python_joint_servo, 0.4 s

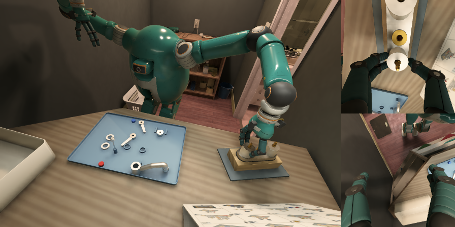R joints 113 89 -46 126 133 -111 -14, 291 -241 310, 0 1 -100, 0 100 1, 126, tips 0 -75 146, 12 74 147, -12 74 147. L joints 68 123 -77 87 -62 71 19, 299 664 104, 0 1 -100, 77 64 1, 37, tips 0 28 146, 12 -27 146, -12 -26 146. Torso joints 447. Base. Camera 783 594 545, -67 -39 -63, -55 83 7
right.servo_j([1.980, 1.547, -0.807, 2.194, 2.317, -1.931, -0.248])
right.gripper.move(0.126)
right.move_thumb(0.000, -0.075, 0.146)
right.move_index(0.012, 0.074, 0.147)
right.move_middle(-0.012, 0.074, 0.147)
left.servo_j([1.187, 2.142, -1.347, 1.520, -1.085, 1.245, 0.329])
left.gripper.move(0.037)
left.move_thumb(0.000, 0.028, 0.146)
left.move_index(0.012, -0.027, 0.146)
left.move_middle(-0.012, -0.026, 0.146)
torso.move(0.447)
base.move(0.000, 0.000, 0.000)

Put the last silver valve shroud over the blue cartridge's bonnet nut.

left.servo_j([1.187, 2.141, -1.348, 1.520, -1.085, 1.244, 0.328])
left.gripper.move(0.045)
left.move_thumb(0.000, 0.032, 0.146)
left.move_index(0.012, -0.031, 0.147)
left.move_middle(-0.012, -0.031, 0.147)
